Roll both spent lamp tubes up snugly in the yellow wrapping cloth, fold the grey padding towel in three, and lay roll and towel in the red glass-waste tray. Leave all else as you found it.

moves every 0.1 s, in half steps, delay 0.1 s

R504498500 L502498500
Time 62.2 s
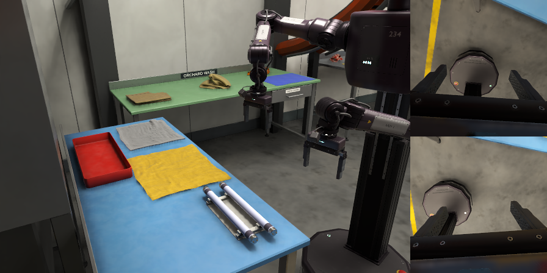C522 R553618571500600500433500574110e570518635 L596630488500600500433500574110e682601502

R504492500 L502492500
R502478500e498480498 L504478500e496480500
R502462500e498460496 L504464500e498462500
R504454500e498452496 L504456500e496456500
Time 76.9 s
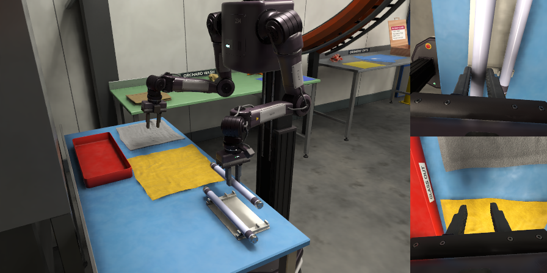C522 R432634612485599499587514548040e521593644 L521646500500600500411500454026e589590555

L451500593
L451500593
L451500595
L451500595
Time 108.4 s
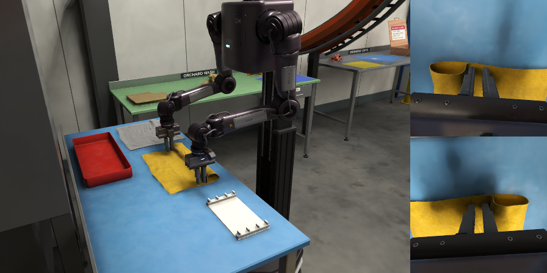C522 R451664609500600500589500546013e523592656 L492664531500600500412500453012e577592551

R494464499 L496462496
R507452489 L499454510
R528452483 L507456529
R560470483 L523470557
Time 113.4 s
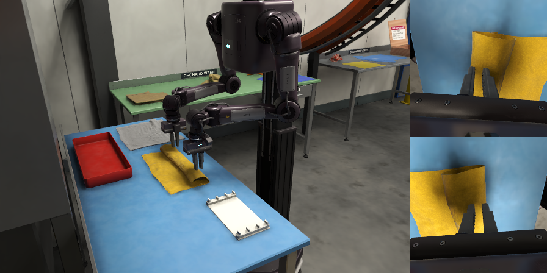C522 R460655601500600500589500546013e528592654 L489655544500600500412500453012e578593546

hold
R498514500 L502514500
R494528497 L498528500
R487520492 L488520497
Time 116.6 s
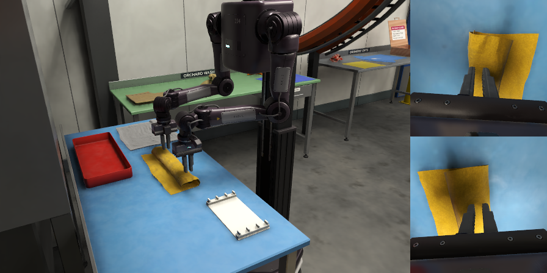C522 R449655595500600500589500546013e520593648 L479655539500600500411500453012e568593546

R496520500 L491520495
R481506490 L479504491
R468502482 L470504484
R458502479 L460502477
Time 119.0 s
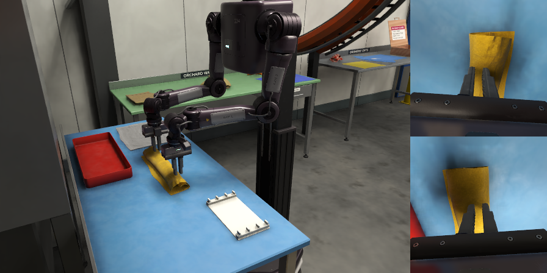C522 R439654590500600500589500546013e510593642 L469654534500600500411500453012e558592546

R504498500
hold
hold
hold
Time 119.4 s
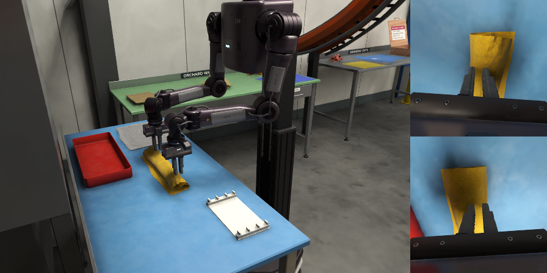C522 R440654590500600500589500546013e511593642 L469654534500600500411500453012e558592546

R504514502 L502514500
R502528502 L500528500
R492522497 L491520495
R479506488 L479506489
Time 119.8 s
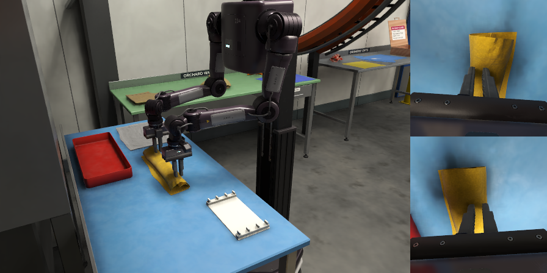C522 R440657591500600500589500546013e510593644 L469658534500600500411500454012e557592547

R468502482 L470506482
R456502477 L460506477
R453502474 L454504477
R453502474 L455506475
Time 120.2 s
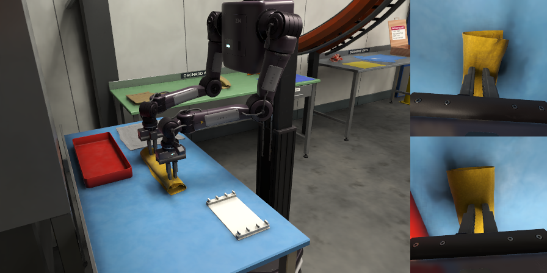C522 R433658587500600500589500546013e502591640 L462658530500600500411500453012e549590546

R452504476 L457506475e450480484
R454504477 L458506477e452478480
R460502479 L462504477e453478484
R466502482 L468502482e459480489
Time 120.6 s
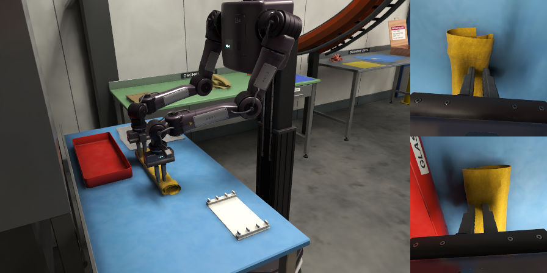C522 R422658581500600500589500546013e491588634 L451658525500600500411500454012e538586543

R479492489 L479492488e473484491
R491478495 L491482493
R500460498 L502464498
R512448501 L512448503
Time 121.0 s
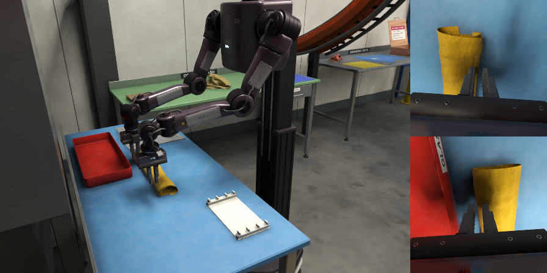C522 R416656578500600500589500546013e487585631 L446657521500600500411500454012e533583541

R538444506 L535442508
R561444511 L559444511
R579454513 L579456515
R589466514 L589466516
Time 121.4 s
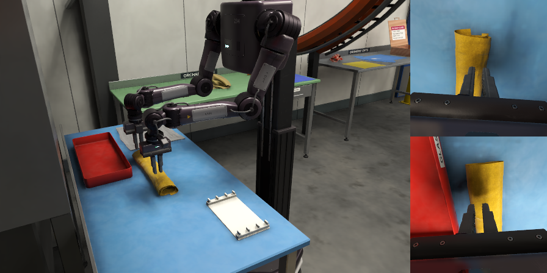C522 R423645580500600499589501546013e496589631 L452645523500600500411500454012e542588541

R593472515e574512505 L592472519
R593472515 L590474519
R591472517 L588474518
R585476516 L585474516
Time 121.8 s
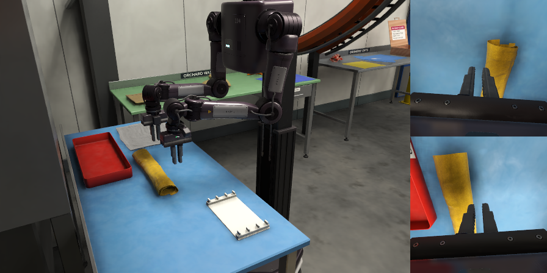C522 R443637583499600499589501546013e515592634 L472638528499600500411499454012e561592541

R569480512 L569480514
R549486508 L549486512
R526492503 L525492507
hold
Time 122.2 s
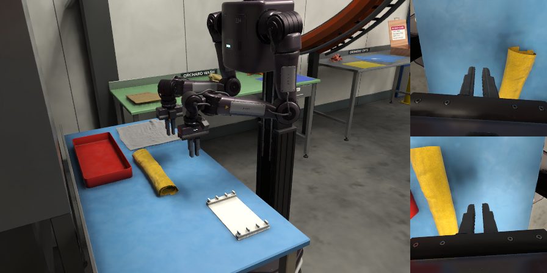C522 R459633586499600499589501546013e528592638 L487633531499600500412499453012e576593541

hold
hold
hold
R502500502
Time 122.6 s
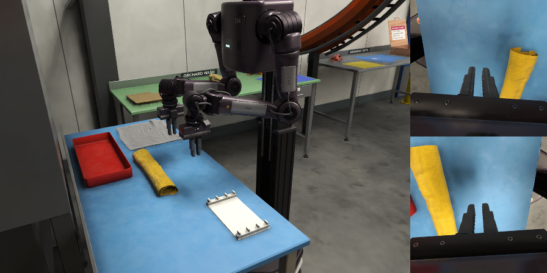C522 R459633586500600500589500546013e528592638 L488633531500600500412500453012e576593541

hold
hold
hold
hold
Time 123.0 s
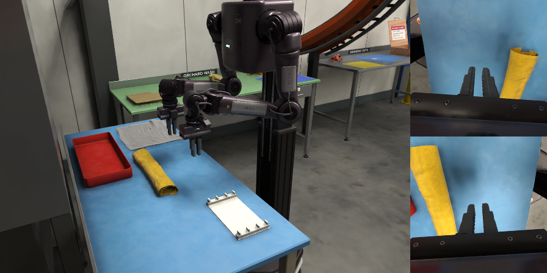C522 R459633586500600500589500546013e528592638 L488633531500600500411500453012e576593541

hold
Re492504515
hold
hold
hold
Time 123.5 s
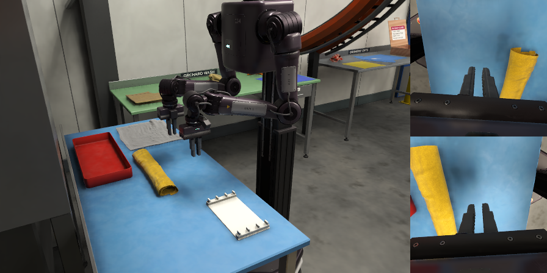C522 R459633586500600500589500546013e528592640 L488633531500600500411500453012e576593541

hold
B500498500
B500492500
B500485500
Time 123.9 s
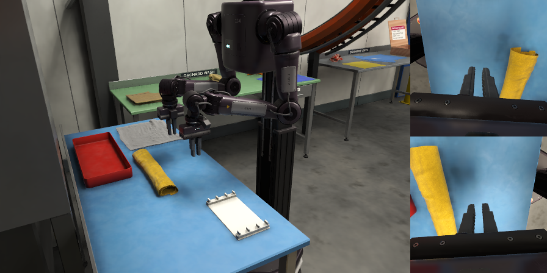C522 R459633587500600500589500546013e528592640 L488633531500600500411500453012e576593541

R499500506500500500500 L499498506500500500500 B499477500
B499470500
B499464500
B500459499
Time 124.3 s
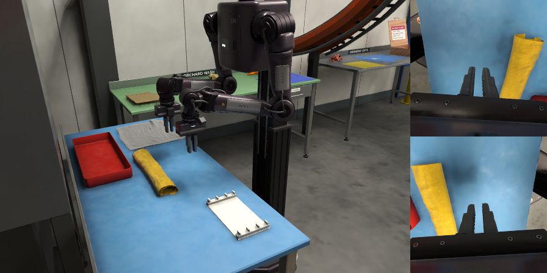C522 R454633597500600500589500546013e523592649 L483633541500600500412500453012e572593550

B499453499
R500500502 B499449500
L502498504 B499445500
B499441500
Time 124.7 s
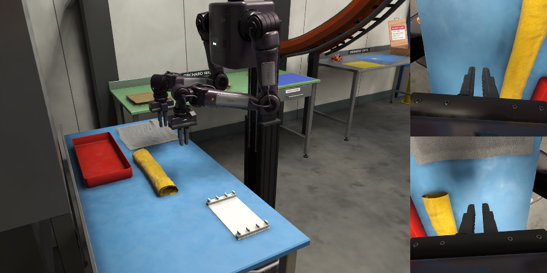C522 R444633616500600500589500546013e514592667 L473633561500600500411500454012e562593568

B499438500
B499437500
B499436499
B498436499
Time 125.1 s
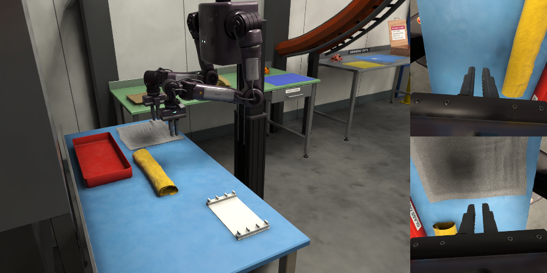C522 R431633641500600500589500546013e501592692 L460633586500600500411500454012e550593592

B498436500
B499437500
B499439500
B499443500
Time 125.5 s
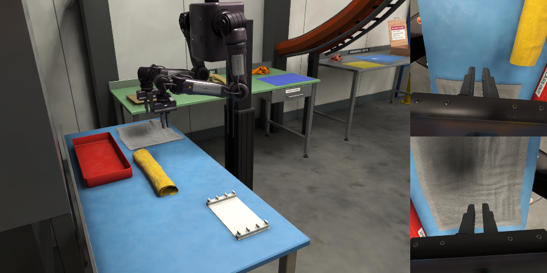C522 R418633667500600500589500546013e488592717 L447633612500600500411500454012e537593618

B499447500
B499451499
B499455499
B499461500
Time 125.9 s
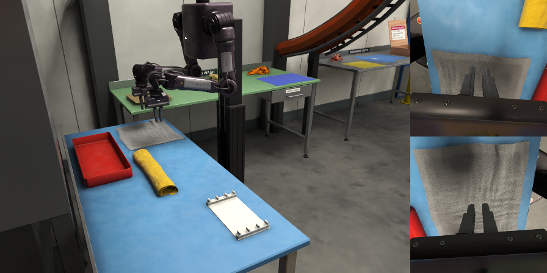C522 R407633688500600500589500546013e477592739 L436633633500600500411500454012e526593640

B499467500
B500474500
B500481500
B500488500
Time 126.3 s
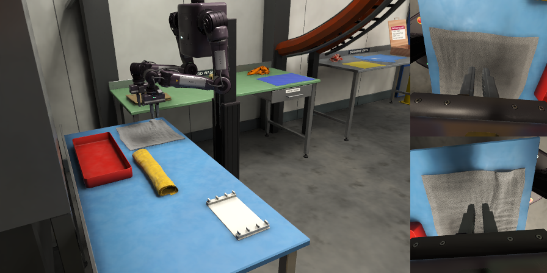C522 R401633701500600500589500546013e471592753 L430633645500600500411500454012e519593653

B500494500
hold
hold
hold
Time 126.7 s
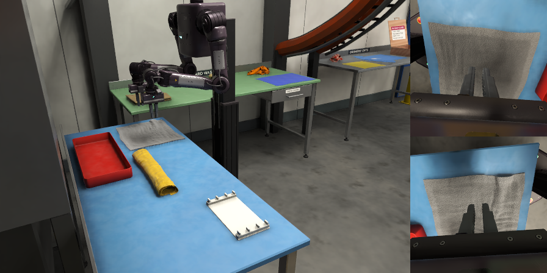C522 R400633702500600500589500546013e469592756 L429633647500600500411500454012e517593656

hold
hold
R521516509500500500532 L519516508500500500532
R547536514 L542534517
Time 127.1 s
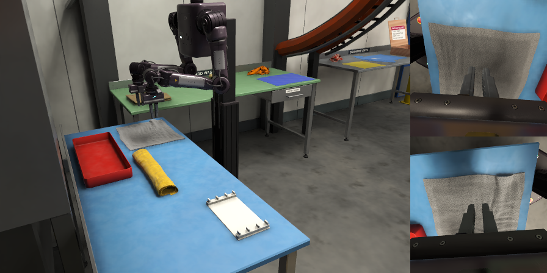C522 R401633702500600500589500546013e469592756 L429633647500600500411500454012e517593656

R568550520500502500500 L564550524500502500500
R580558523 L573560527
R582564524 L575564529500502500500
R576564521498502500500 L571562528
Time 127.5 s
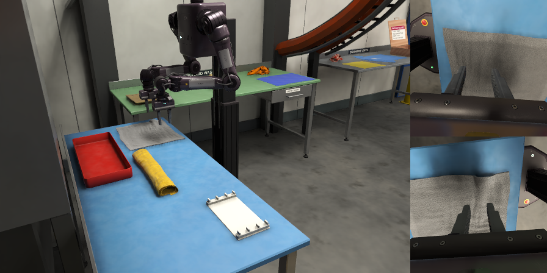C522 R416645707500600500589500545036e475591770 L444645652500600500411500455044e531591660

R562552517 L556552521500502500500
R547536514 L541536515
R523518507 L523518509
hold
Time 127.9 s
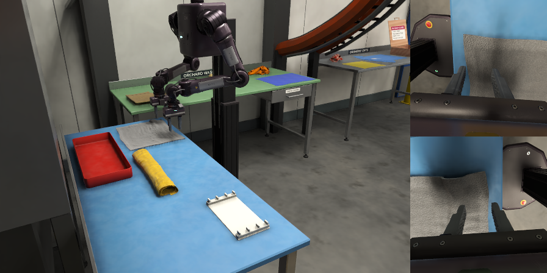C522 R428656711500600500590500544045e473587786 L454656657500600500410500456044e542586664

R502500500
hold
hold
hold
R502522500 L506524503
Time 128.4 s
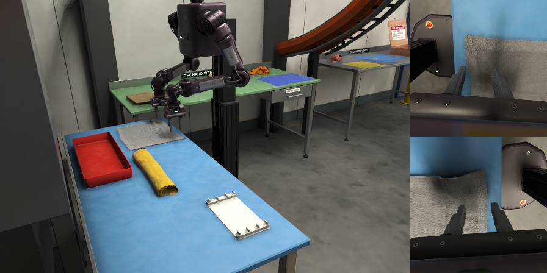C522 R428656711500600500590500544045e473587786 L455656657500600500410500456044e543586665

R502544500 L508546503
R500542500 L506542503
R500528500 L502528502
R502512500 L502514500
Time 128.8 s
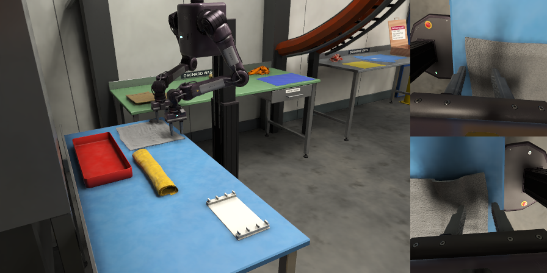C522 R428663711500600500590500544045e469588787 L456663657500600500410501456044e542586668

hold
R502502500
L502504500500500500500
hold
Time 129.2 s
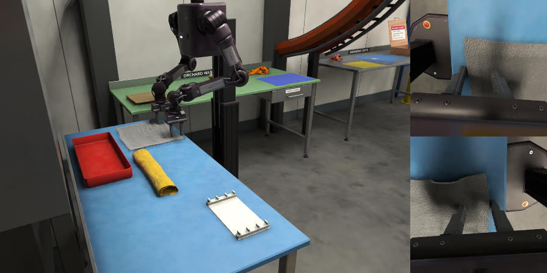C522 R428665710500600499590500544045e468588787 L456665657500600500410500456044e541586668

R502502500500500500490 L504502500500500500490
R502502500502500500462 L502502500500500498490
L502502500500500498490
R502502502500500498500
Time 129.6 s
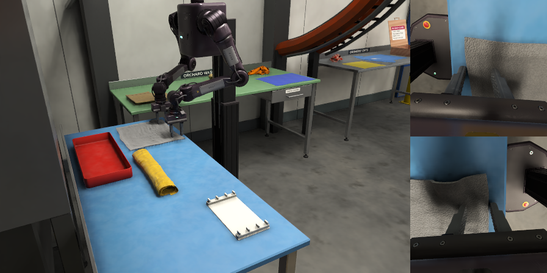C522 R428665710499600500590501544033e467588788 L456665657500600500410500456044e542586668

hold
L504504502500500500490
L504502502500500500490
L504502500500500498490
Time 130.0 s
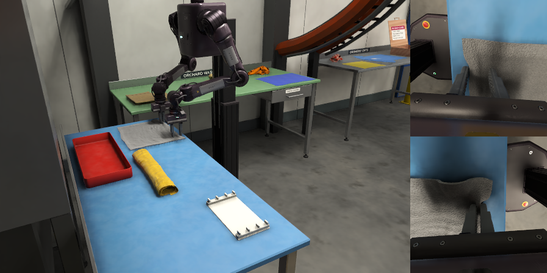C522 R428665711500600500590500544006e468588787 L455665657499600500410499456034e542586668

R502502500500500500497
L504502500500500500490
L504502500500500500490
R504502500500500500507 L504504500500500498490
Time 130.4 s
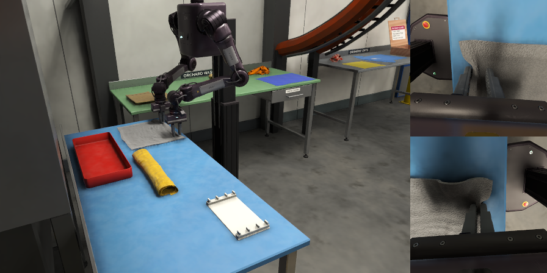C522 R428665711500600500590500544006e468588787 L456665657499600500410499456024e542586668

hold
hold
hold
hold
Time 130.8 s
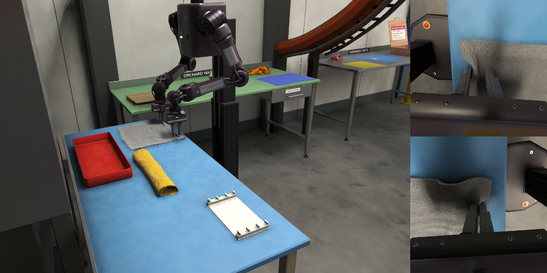C522 R428665710499600499590501544005e467588788 L455665657500600500410500456020e542586668

L504502502500500500493
L504502502500500500493
L504502500502500498493
hold
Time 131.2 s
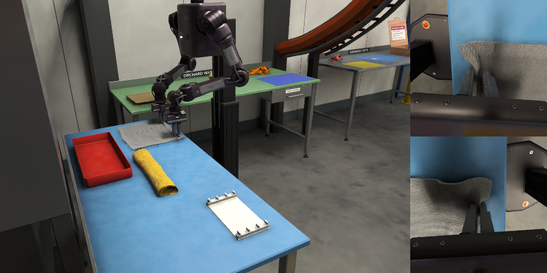C522 R428665710500600500590501544005e467588788 L455665657499600500410499456014e542586668

L504504500500500500497
hold
L502502500
hold
hold
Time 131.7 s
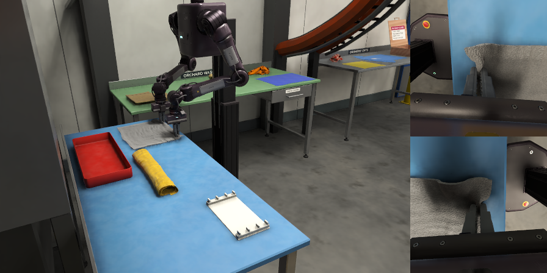C522 R428665710499600499590501544005e467588788 L456665657499600500410499456005e542586668

L502502500500500498507
R502502500
Re519500494
Re527500491
Re521498492
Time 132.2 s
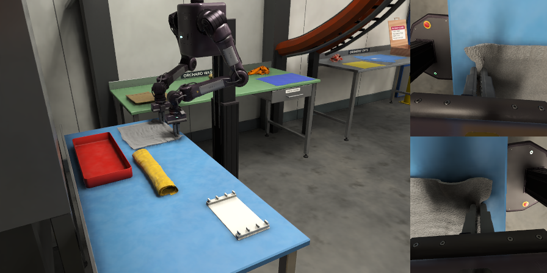C522 R428665710500600499590500544005e469588787 L456665657500600500410500456005e541586668

hold
R502500500e515500490 L502500500
R494480499502500496500 L494482497502500496500
R487458494505500493500 L485460492503500492500
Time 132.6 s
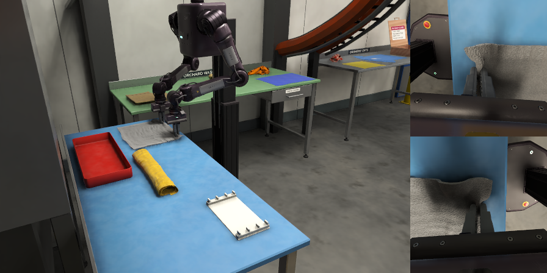C522 R428665710500600499590500544005e473587786 L456664657500600500410500456005e541586668

R473448487508500487500 L472448485505500489500
R464448482510500483500 L464448482508500483500
R456458479511500479500 L456458479511500479500
R452472478511500479500 L454472479511500479500
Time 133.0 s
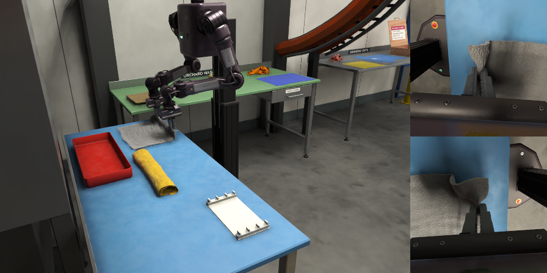C522 R423654708509600505589490544005e474590775 L450654654509600504411510456005e533590665

R452488478511500479500 L454486479511500479500
R454498480511500479500 L454498479511500477500
R456508481511500479500 L456508481511500479500
R458516481510500481500 L458516481510500481500
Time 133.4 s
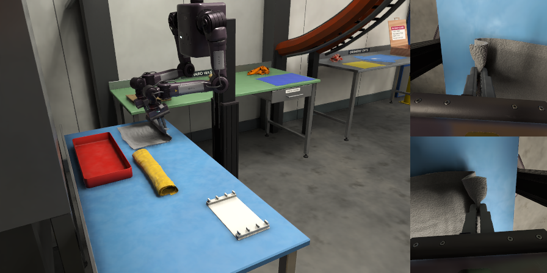C522 R412651702526596513586471542005e464593757 L439651649526596513414529458005e513593662

R462522481510500483500 L462524481510500483500
R468528484508500485500 L466528484508500485500
R471530487508500487500 L471528487506500487500
R475526489505500489500 L477526489506500487500
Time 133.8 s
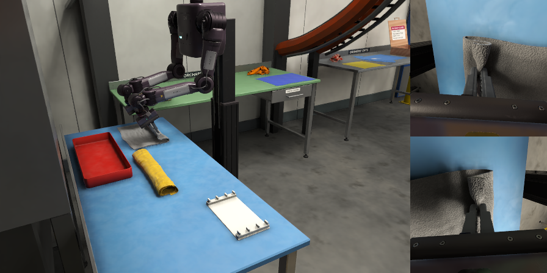C522 R403656698539590520581456539005e450591744 L430656644539590520419544460005e494591659

R485516494503500492500 L487516494505500493500
L496504500
hold
hold
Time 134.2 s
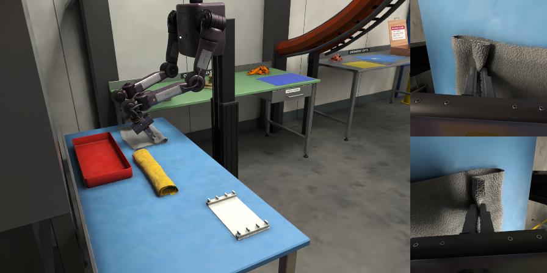C522 R399660696545586523578450538005e442588739 L426660643544586524422550462005e485588657

hold
hold
R500500500500500500539 L500500500500500500539
hold
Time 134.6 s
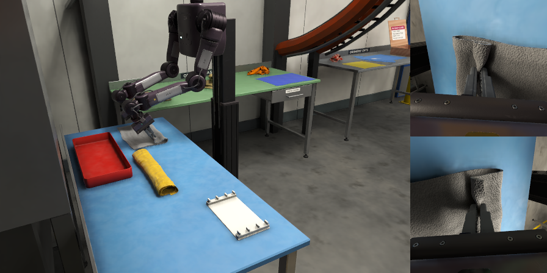C522 R399660696544587523578450538005e443588739 L427660643544587523422550462005e485588657

hold
hold
hold
R502498502 L502498500
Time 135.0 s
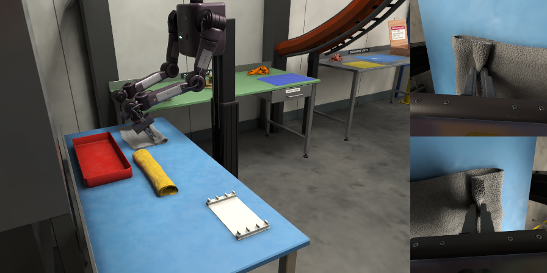C522 R399660696544587523578450538012e443588739 L426660643544587523422550462014e486589657

hold
hold
R502496500 L502496500
R496482498497500506500 L496484498495500505500
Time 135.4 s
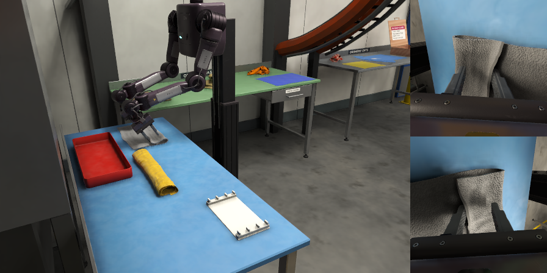C522 R399660696544587523578450538044e443588739 L426660643544587523422550462044e485589657

R489468495492500513500 L489468495492500513500
R483460494490500519500 L483460492490500519500
R475462489489500523500 L475462489489500523500
R458482479487500527500 L456482479487500527500
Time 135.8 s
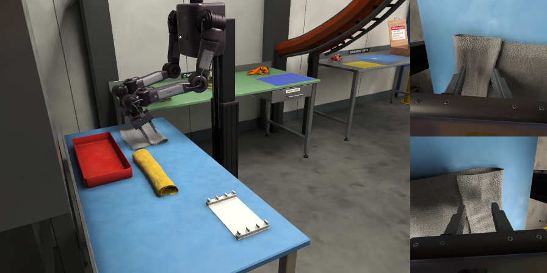C522 R396654695536591518582459540044e446590742 L424654641536591519418541460044e490590657

R439504471484500530500 L437502470484500530500
R429514468484500532500 L428514465484500530500
R431516468484500530500 L427516467484500530500
R444512475487500527500 L443512475487500527500
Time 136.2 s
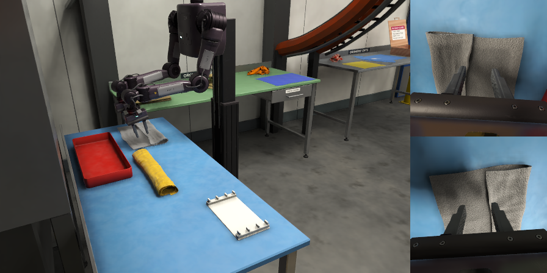C522 R384654689515599508589483543044e444590744 L411654635515599508412517456044e489590656

R462508483489500521500 L460508481489500521500
R481502492 L479504489495500511500
hold
hold
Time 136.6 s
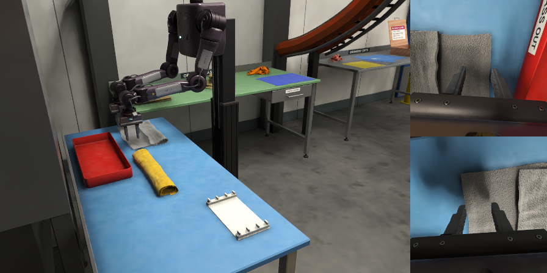C522 R375656684501600500590499544044e441589745 L401656630501600500410501456044e487589657

R502500500
R502502500 L502502500
R496520498 L500520500
R491540495 L498540500
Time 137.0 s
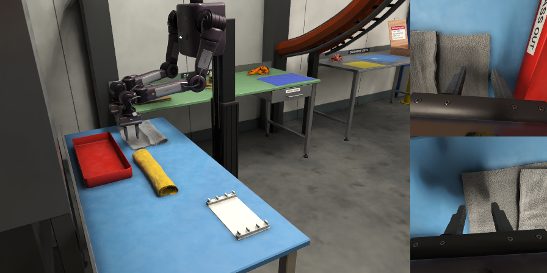C522 R374656684500600500590500544044e441589745 L401656630500600500410500456044e486589657

R492540497 L498540500
R496530500500500502500 L498528500
R502516500 L502514500
hold
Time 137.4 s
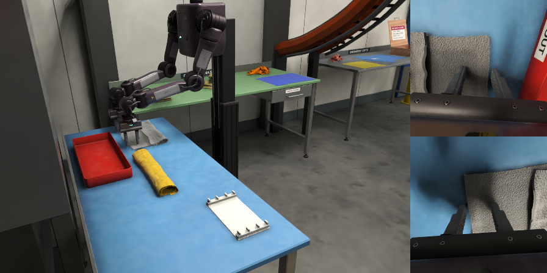C522 R373665683500600500590500544044e439588742 L400664630501600500410501456044e484588657

R504502502
hold
R502502502500500500463 L502502500500500502462
R502502502
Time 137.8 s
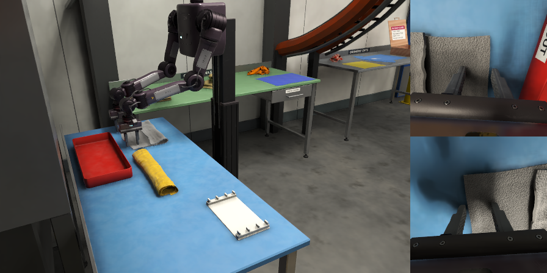C522 R373665683500600500590500544044e438588742 L400665630500600500410501456044e483588657

hold
hold
hold
hold
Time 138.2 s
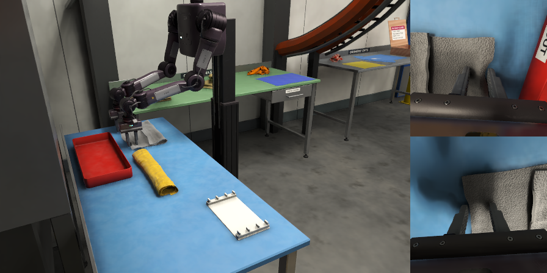C522 R373665683500600500590500544030e438588742 L400665630500600500410500456022e484588657

hold
hold
R502502502
R502502502500500500497
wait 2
